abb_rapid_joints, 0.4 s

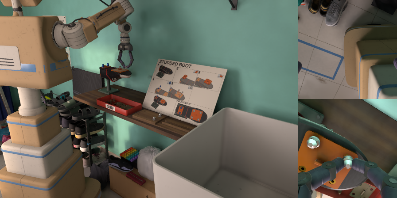R joints 122 32 -131 80 -71 29 -136, 461 -349 950, 0 0 -100, 1 -100 0, 7, tips 0 -12 145, 0 12 146. L joints 3 17 -36 120 35 -115 94, 272 218 727, 0 0 -100, 0 -100 0, 126, tips 0 75 146, 0 -74 147. Torso joints 461. Base. Camera -911 -860 1269, 91 24 -35, 25 -97 0
T_ROB_R: MoveAbsJ [122.4,31.6,-130.6,80.4,-71.2,28.8,-136.1], vmax, fine, tool0;
T_ROB_R: g_MoveTo 7.4;
T_ROB_R: Set_thumb [0.0,-11.5,145.2];
T_ROB_R: Set_index [0.0,12.4,146.0];
T_ROB_L: MoveAbsJ [2.9,16.6,-35.6,119.7,35.2,-114.8,93.9], vmax, fine, tool0;
T_ROB_L: g_MoveTo 126.1;
T_ROB_L: Set_thumb [0.0,74.6,146.0];
T_ROB_L: Set_index [0.0,-74.1,146.5];
Set_torso [460.9];
Set_base [0.0,0.0,0.0];

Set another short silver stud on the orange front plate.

T_ROB_R: MoveAbsJ [121.2,32.0,-130.0,80.8,-70.8,27.6,-133.7], vmax, fine, tool0;
T_ROB_R: g_MoveTo 0.0;
T_ROB_R: Set_thumb [0.0,7.8,135.0];
T_ROB_R: Set_index [0.0,-16.9,129.3];
Set_base [-0.1,0.1,0.0];
